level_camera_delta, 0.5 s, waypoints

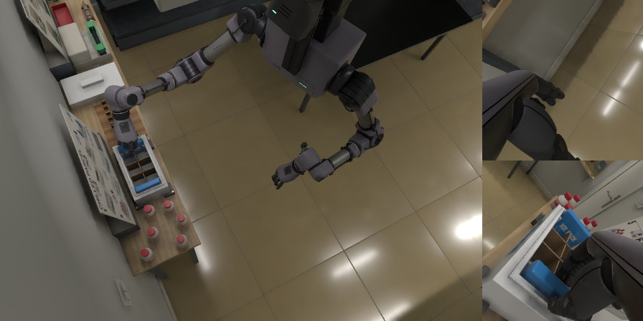R -359 1389 613, -20 97 -14, 45 -4 -89, 21, tips 15 27 125, 22 63 126, 5 63 126, -12 43 56, -28 40 50. L 320 1497 532, 33 94 1, 94 -33 10, 96, tips 15 12 123, 26 -105 124, 5 -106 125, -16 -106 122, -40 -102 103. Base. Camera 2369, 7 93 37, 100 -7 0

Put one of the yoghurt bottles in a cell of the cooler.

R500500500500500500511t500496500i501508500m500506500r500497509l500498508 L500500500t500500500i500500500m500500500 B500500500
